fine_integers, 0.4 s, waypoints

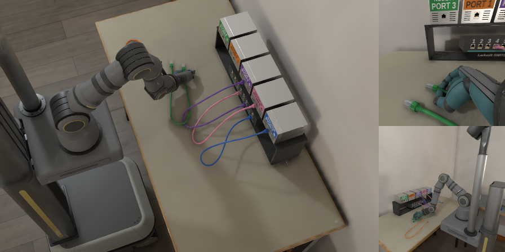R 491 185 799, 20 69 -70, 96 -28 0, 0, tips 15 30 91, 15 48 92, 5 36 62. Base. Camera 130 -761 2351, 17 42 -89, 94 -35 2
49105,18547,79942,-20238,-15172,-8578,0,1492,3017,9087,1533,4767,9215,475,3648,6187,0,0,0

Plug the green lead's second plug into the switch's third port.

49135,18548,79928,-20235,-15165,-8581,0,1991,5735,6835,2255,2007,6776,525,3650,5799,5,0,0
